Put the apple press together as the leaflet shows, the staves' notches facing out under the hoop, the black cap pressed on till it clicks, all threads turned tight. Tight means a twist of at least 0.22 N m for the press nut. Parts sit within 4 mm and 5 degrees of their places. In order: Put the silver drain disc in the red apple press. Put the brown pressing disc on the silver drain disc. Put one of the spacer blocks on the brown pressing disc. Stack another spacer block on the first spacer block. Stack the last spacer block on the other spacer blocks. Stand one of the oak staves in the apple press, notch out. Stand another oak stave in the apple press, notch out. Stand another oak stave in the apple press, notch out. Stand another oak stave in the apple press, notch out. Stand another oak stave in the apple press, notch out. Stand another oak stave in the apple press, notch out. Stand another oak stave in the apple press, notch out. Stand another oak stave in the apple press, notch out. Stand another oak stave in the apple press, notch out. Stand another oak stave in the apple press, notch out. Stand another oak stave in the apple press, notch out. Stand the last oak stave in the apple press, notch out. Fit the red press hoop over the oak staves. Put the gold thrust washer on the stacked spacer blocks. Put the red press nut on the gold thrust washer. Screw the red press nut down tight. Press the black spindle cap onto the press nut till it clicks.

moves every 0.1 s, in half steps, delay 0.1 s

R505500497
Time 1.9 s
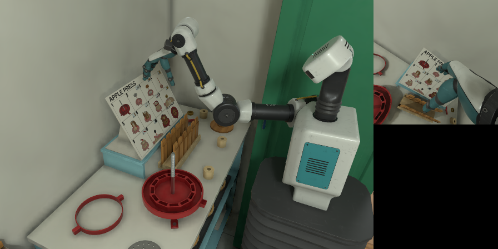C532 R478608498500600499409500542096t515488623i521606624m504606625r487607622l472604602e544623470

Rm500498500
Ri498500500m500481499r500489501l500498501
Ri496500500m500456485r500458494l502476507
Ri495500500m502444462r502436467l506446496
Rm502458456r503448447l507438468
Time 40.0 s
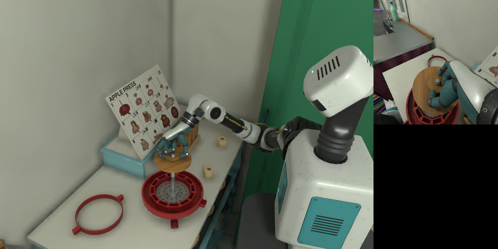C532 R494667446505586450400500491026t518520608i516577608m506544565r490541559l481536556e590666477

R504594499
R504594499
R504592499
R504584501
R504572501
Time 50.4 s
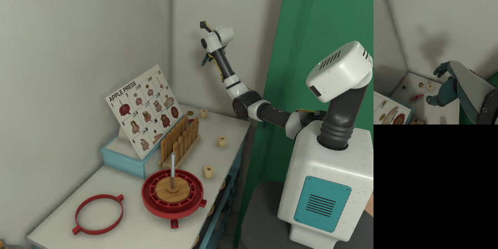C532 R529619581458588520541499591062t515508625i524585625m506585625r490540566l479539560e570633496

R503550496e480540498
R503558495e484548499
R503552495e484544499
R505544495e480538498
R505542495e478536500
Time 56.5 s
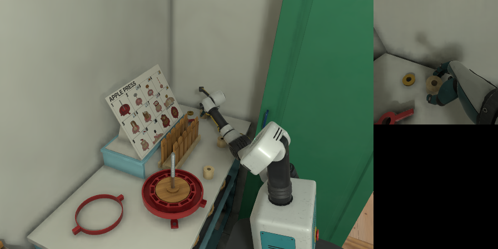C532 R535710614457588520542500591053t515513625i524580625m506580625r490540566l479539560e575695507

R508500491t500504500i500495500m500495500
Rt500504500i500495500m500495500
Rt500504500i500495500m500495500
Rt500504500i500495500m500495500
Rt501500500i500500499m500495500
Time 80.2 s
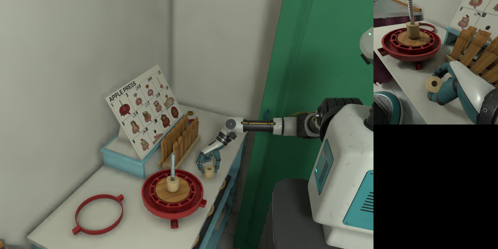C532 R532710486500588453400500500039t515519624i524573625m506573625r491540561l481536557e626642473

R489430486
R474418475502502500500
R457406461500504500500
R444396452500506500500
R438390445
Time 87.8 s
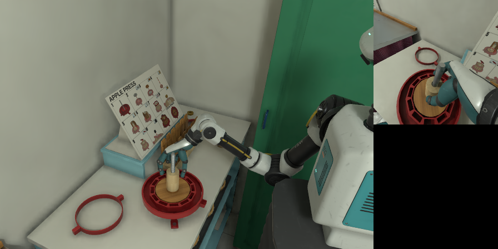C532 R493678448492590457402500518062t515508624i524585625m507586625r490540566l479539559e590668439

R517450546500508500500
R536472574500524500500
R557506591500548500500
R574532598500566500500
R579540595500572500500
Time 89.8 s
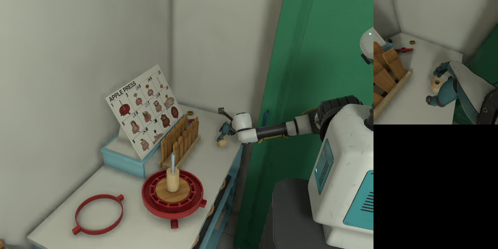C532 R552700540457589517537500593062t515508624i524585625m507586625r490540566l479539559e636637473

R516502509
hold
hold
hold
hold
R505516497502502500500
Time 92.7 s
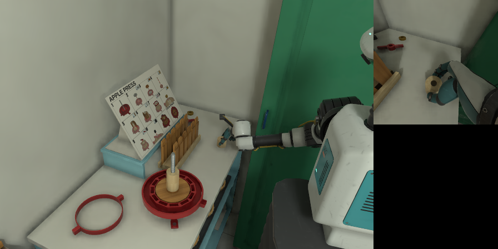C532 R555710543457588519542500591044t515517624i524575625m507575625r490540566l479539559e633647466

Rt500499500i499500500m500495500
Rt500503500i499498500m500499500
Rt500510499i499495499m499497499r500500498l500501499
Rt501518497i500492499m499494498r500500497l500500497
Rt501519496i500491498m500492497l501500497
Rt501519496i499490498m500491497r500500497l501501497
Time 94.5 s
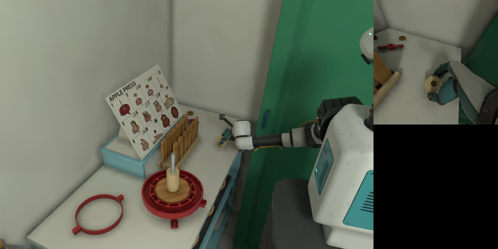C532 R555709543457588519542500591040t515518624i524573625m506572625r490540562l480537557e633646466

R486442477502494500500
R472444456500486500500
R452444433500476500500
R439444417500470500500
R432444409500468500500
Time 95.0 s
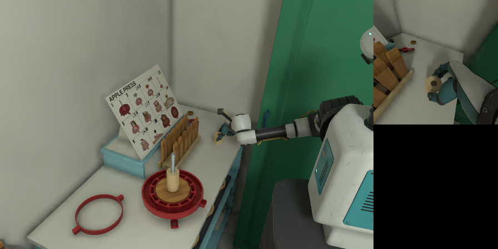C532 R545696531454588514529500596039t515518624i524573625m506572625r490540562l480537557e637638472

R431444407500466500500
R431444407500464500500
R433442407498462500500
R435440408498458500500
R439436406500454500500
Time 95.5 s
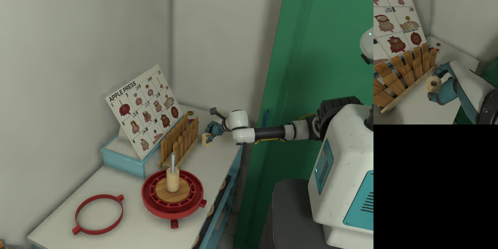C532 R528681508453588499498500600039t515518624i524573625m506572625r490540562l480537557e633643470

R439434406500448500500
R441432407500444500500
R443430407498440500500
R445426406498438500500
R445424406498436500500
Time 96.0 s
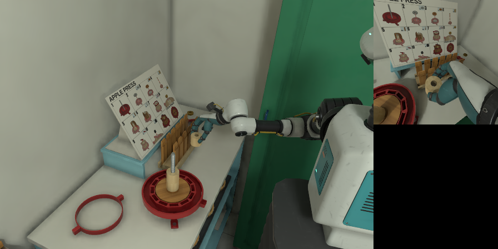C532 R515663485459588477451500587039t515518624i524573625m506572625r490540562l480537557e626642473

R443426405500434502500
R442426403500434502500
R442428403500434500500
R440442402498434500500
R436458404498434500500
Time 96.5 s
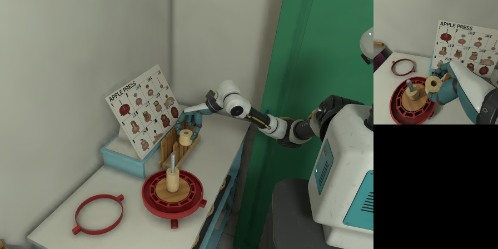C532 R502645462477588458412500548039t515518624i524573625m506572625r490540562l480537557e600652466

R443478415500442500500
R456492432502456500500
R476508458502474500500
R490518480500488500500
R499516494
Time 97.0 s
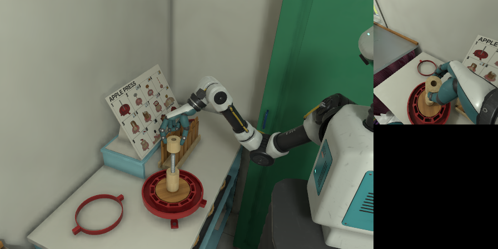C532 R493643448492588453402500518039t515518624i524573625m506572625r490540562l480537557e579656452

hold
hold
hold
hold
hold
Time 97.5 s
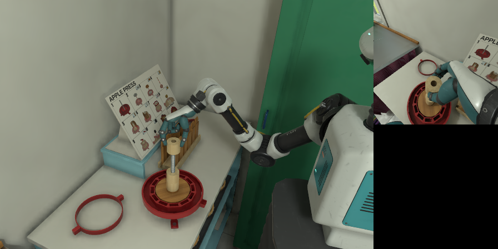C532 R493645449492588452401500517039t515518624i524573625m506572625r490540562l480537557e580657452

hold
R498504491
hold
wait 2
R499502494
R499506494
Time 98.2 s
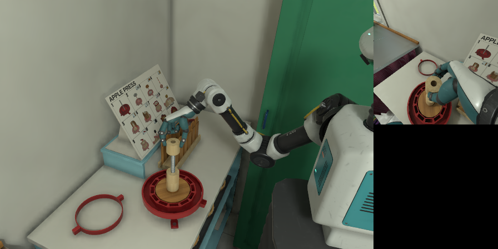C532 R493645448492588452402500517039t515518624i524573625m506572625r490540562l480537557e579657451

R497510493
R497514493
R499514494
R499514494
R501512494
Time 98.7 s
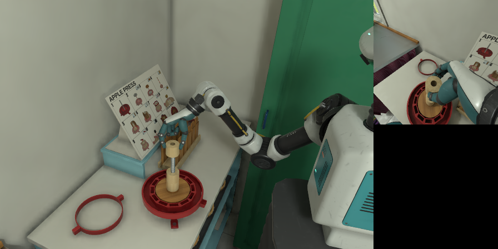C532 R493648448492588452402501517039t515518624i524573625m506572625r490540562l480537557e580658450

R499512494
R499512494
R499508494
hold
hold
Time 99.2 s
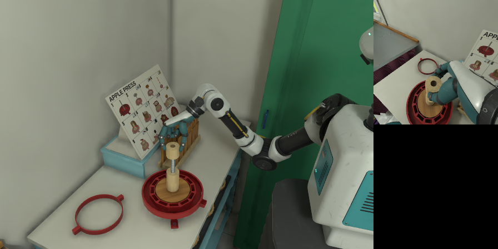C532 R493650448492588452402501517039t515518624i524573625m506572625r490540562l480537557e581659449

R499526494
R499554494
R501576494
R501578494502500500500
R501562494
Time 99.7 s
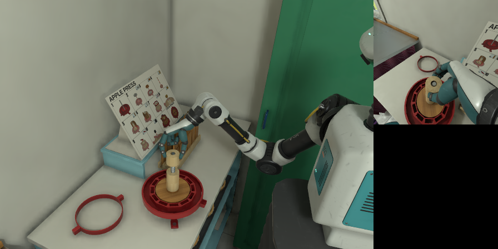C532 R493660448492588452401501517039t514518624i524573625m506572625r490540562l480537557e585662447

R499542494
R499526494
R501522494
hold
R501506494
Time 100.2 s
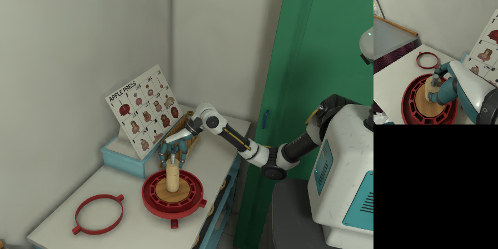C532 R493669448492588453402500518039t514518624i524573625m506572625r490540562l480537557e589665443

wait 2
Rt501509499i500495499m500496499
Rt499500500i500499500m500499500
R499502494500500500500t500498500i500502500m500502500
Rt500496500i500504500m500504500
Rt500491500i500512500m500512500r500500501l500501501
Rt501490500m500512500r500500502
Rt501495500m500508500l499501501
Rr500500502
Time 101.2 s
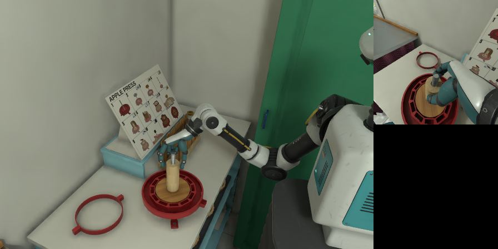C532 R493669448492588453402501518062t515508624i524584626m507584625r490540563l480537558e589665443

Rt500501500r500500502l500501501
Rr500500502
Rl500501501
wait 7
R502478500t500512500i500488500m500488500
R506456509502500498500
R511444537506500499500t500511500i500488500m500488500
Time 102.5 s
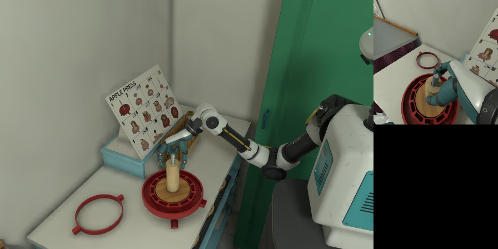C532 R493667449492588453402500518051t515513625i524580626m507579626r490540566l479539559e588664446

R516454562513500496500t500510500
R523476592530504492500t500504500i500494500m500495500
R530502608547510489500t500503500m500496500
R534516615556512487500i499499500m500499500
R534520615556510487500t500506499i499497499m500497499r500500499
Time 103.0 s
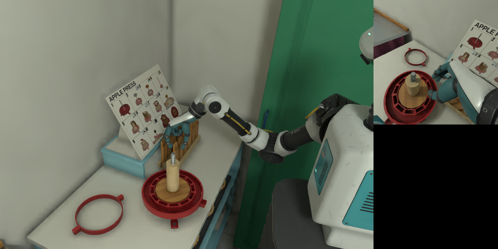C532 R498661471495597475403501522030t515524625i524568626m507569625r490540566l479539559e591656458

R534518617552508486500t500503500i500499500m500499500r500500501
R536518619548508485500t500505499i500496499m500497499r500500499
R536516619546510485500t500499500i500501500m499500500r500500501
R537518622546510485500i500501500m500500501
R536520617546508485500m500501501
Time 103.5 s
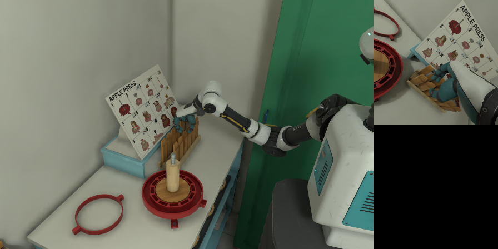C532 R506665503506598516405501531024t515528624i523567625m506567625r490540566l479539559e594653463

R538526618544508484500
R538532616544508482500
R539538614546508483500
R536542605544508482500
R535542593540508483500
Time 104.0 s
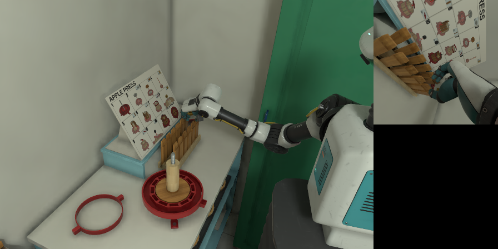C532 R515671535521584550408501538027t515526624i524568625m506567626r490540566l479539559e595652464

R527532569531506486500
R520524545522504490500
R512512521513500496500
R507504505506500499500
hold
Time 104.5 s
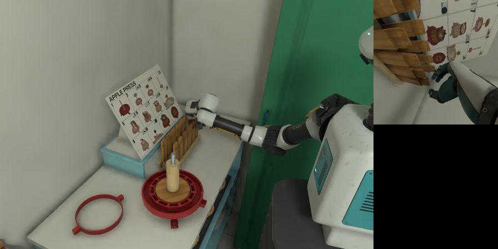C532 R520677550530571564409500542027t515526624i524568625m506567626r490540566l479539559e594653463

hold
R501500494
hold
hold
hold
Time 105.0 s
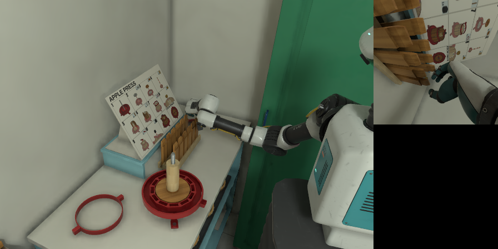C532 R519677550530571564409500542027t515526624i524568625m506567626r490540566l479539559e594653463

hold
hold
R506498499
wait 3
R504512499
R504530499
R504548499
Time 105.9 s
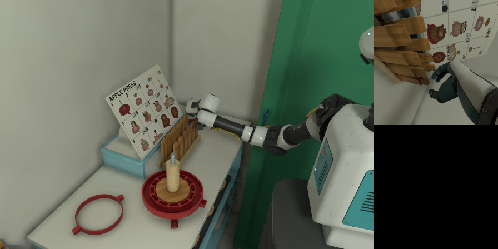C532 R520678550530571564409500542027t515526624i524568625m506567626r490540566l479539559e594653463

R503552496
R503546495
R503534495
R505518495
hold
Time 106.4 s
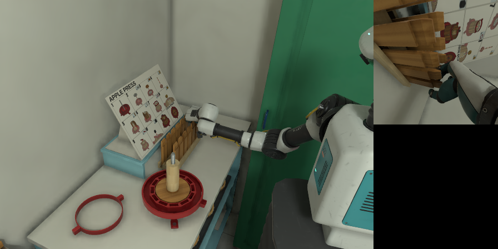C532 R520689551530571564409500542027t515526624i524568625m506567626r490540566l479539559e593656460

hold
hold
R501498496t500504500i500496500m500494499
R500500498
Rt500504500i500496500
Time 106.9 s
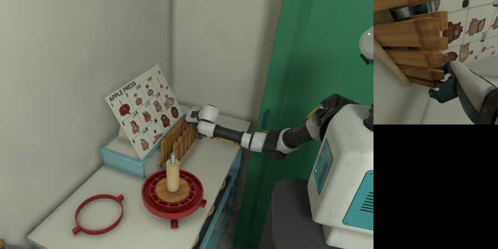C532 R520689551530571564409500542020t515529624i524565625m506563625r490540566l479539559e592656460

Rt500504500i500496500m500496500
Ri500496500m500496500
Rt500503500i500496500m500496500
Rt500503500i500495500m500496500
Rt500504500i500495500m500496500
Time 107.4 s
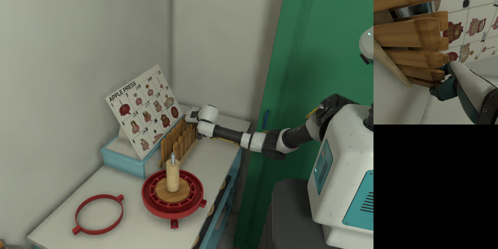C532 R520690551530571564409500542011t515533624i524559625m506558625r490540566l479539559e592656460

Rt500499500i500495500m500501500
Rt500504499i500498499m500498499r500500499
Rt501513496i499496498m499495497r500500497l500501499
Rt502522492i498492497m499490496l501500497
Rt502523491i498490496m499490495r500500497l501501497
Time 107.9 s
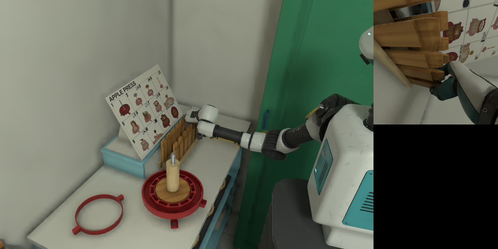C532 R520690551530571564409500542007t515535624i524557625m506557625r490540564l479539558e592656460

Rl502497499
hold
hold
Rl501499500
Rt502520492
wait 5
R503478496
R503458496500498500500
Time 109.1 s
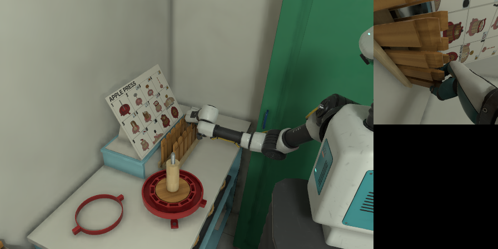C532 R520690551530571564409500542007t516535624i524557625m506557625r490540563l480536557e593655460

R507444497500492498500
R513446494497484493500
R524446493494466487500
R529446485491448482500
R526452471489434482500
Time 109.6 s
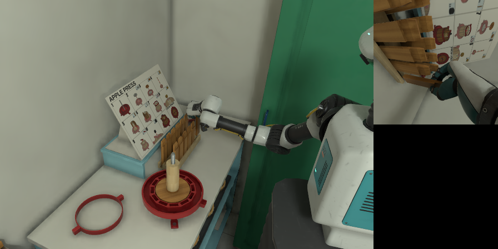C532 R521678550525571566405505531007t515535624i524557625m506557625r490540563l480536557e599652466

R518458451487428483500
R502472427483426484500
R489486410480426488500
R479494398479424492500
R476496397480426496500
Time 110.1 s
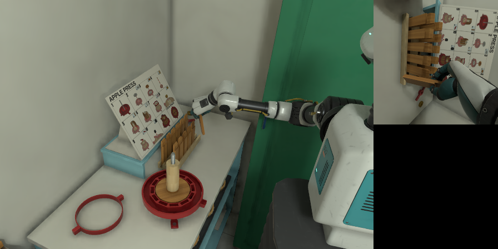C532 R521671534492578563409519464007t515535624i524557625m506557625r490540563l480536557e621627483

R477494402482426498500
R478492404484424501500
R481488409485422505500
R483486413487424512500
R483484419489424516500
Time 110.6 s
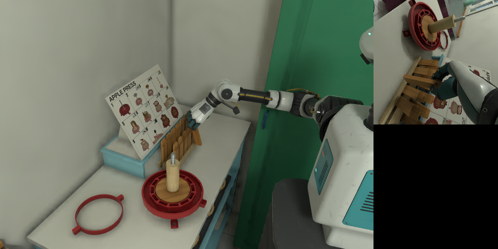C532 R513670510459584535451512414007t515535624i524557625m506557625r490540563l480536557e618625484

R485482422490424518500
R485482424490424520500
R485482424490426520500
R486484428492430519500
R486484436493436517500
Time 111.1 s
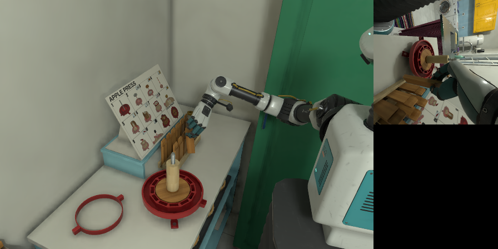C532 R508665490436577493511501401007t515535624i524557625m506557625r490540563l480536557e603635479

R490488449493450513500
R493492464496466509500
R498496479499482504500
hold
hold
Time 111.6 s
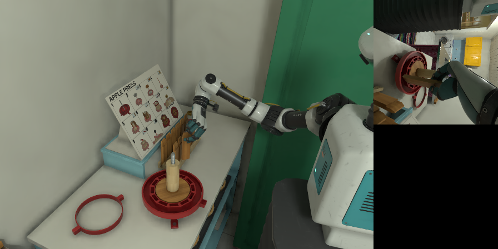C532 R506663480436571469543500410007t515535624i524557625m506557625r490540563l480536557e593638475

hold
hold
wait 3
R502500498
hold
hold
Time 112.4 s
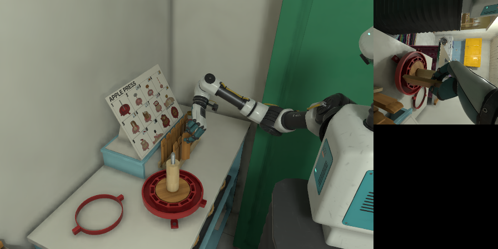C532 R506663480436571469543499410007t515535624i524557625m506557625r490540563l480536557e592638475

hold
B500499501
B499496506
B497491513
B495485521
B494479528
B493474534
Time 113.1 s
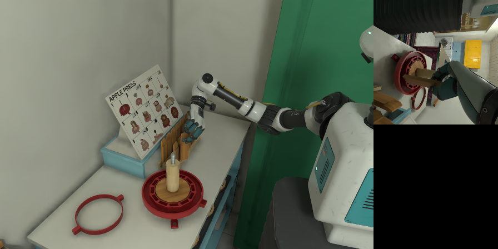C532 R504663480438571467547500412007t515535624i524557625m506557625r490540563l480536557e589639479

B492470540
B491467545
R503498495 B491464550
B490461554
B489459557
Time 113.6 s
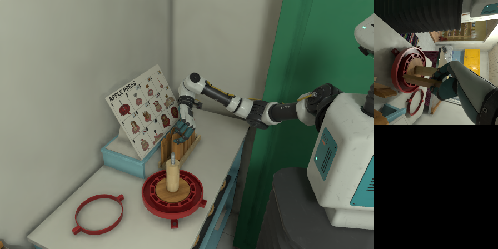C532 R493663478444571457560500420007t515535624i524557625m506557625r490540563l480536557e578638492

B488457560
B489457561
B489456560
B489456560
B489457559
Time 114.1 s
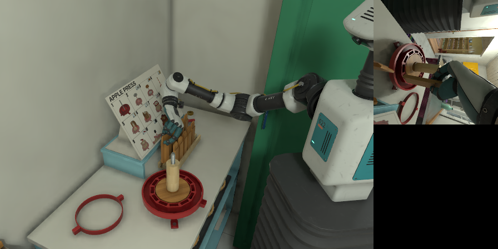C532 R482663474454571446576500435007t515535624i524557625m506557625r490540563l480536557e561639505

B490460556
B490462553
B490465549
B491469543
B492472538
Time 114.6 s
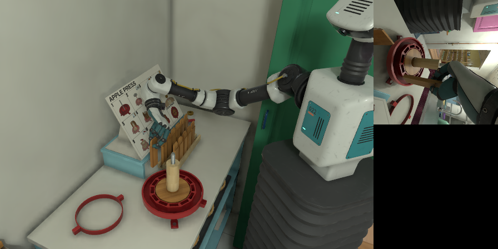C532 R472663468465571439587499450007t515535624i524557625m506557625r490540563l480536557e545639513

B494477532
B495482525
B496487518
B498493510
hold
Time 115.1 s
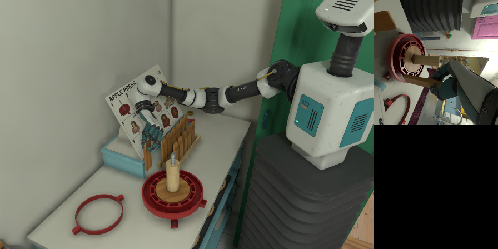C532 R468663464471571436591499458007t515535624i524557625m506557625r490540563l480536557e537639516

hold
hold
hold
hold
R518514489
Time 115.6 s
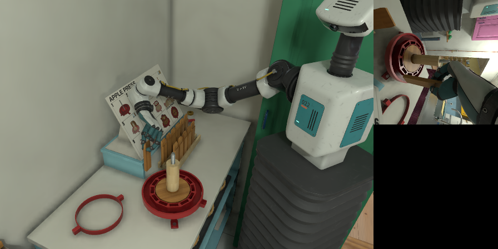C532 R468663464471571436591500459007t515535624i524557625m506557625r490540563l480536557e537639516

R533526476
R542536465
R537534467500502502500
R527528477
R514520489
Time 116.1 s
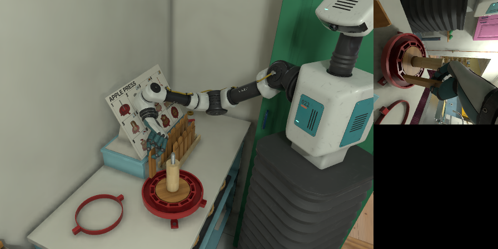C532 R475670458470571436591500458007t515535624i524557625m506557625r490540563l480536557e543644518

R507510497
hold
hold
hold
hold
R504500499
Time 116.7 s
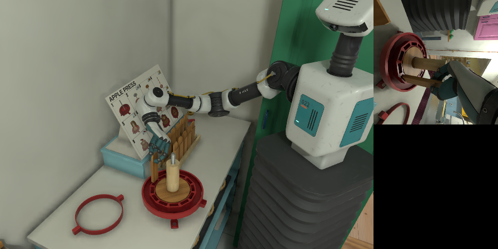C532 R476672457470570435591500458007t515535624i524557625m506557625r490540563l480536557e544644517

R504502499500498500500
R504504499500496500500
R505506497500496500500
R505506497500496500500
R505504497500496502500
R505504497
